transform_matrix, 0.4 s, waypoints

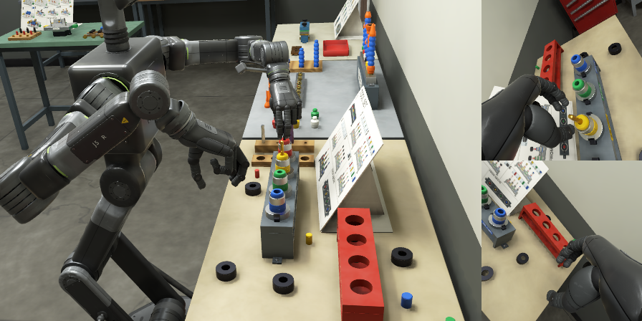R 332 -450 342, 0 0 -100, 94 34 0, 48, tips 15 15 124, 24 78 125, 6 79 126, -10 41 66, -21 39 60. L 419 4 236, 1 -8 -100, -32 94 -8, 30, tips 15 -24 125, 24 -70 125, 7 -69 125, -10 -40 66, -21 -39 60. Base. Camera 531 -1297 832, -16 87 -46, 99 14 -7
right matrix: -0.345 0.939 -0.004 0.332 0.939 0.345 0.003 -0.450 0.005 -0.003 -1.000 0.342; gripper: 0.048; thumb: 0.015 0.015 0.124; index: 0.024 0.078 0.125; middle: 0.006 0.079 0.126; ring: -0.010 0.041 0.066; little: -0.021 0.039 0.060
left matrix: -0.946 -0.323 0.010 0.419 -0.323 0.943 -0.078 0.004 0.016 -0.077 -0.997 0.236; gripper: 0.030; thumb: 0.015 -0.024 0.125; index: 0.024 -0.070 0.125; middle: 0.007 -0.069 0.125; ring: -0.010 -0.040 0.066; little: -0.021 -0.039 0.060
base: 0.000 0.000 0.000

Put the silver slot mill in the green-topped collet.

right matrix: -0.345 0.939 -0.003 0.332 0.939 0.345 0.003 -0.449 0.004 -0.002 -1.000 0.342; middle: 0.006 0.078 0.126; little: -0.021 0.039 0.059
left matrix: -1.000 -0.030 -0.002 0.378 -0.030 0.999 -0.014 0.158 0.003 -0.014 -1.000 0.250; gripper: 0.031; thumb: 0.015 -0.024 0.124; index: 0.024 -0.070 0.126; middle: 0.007 -0.070 0.125; ring: -0.010 -0.041 0.066
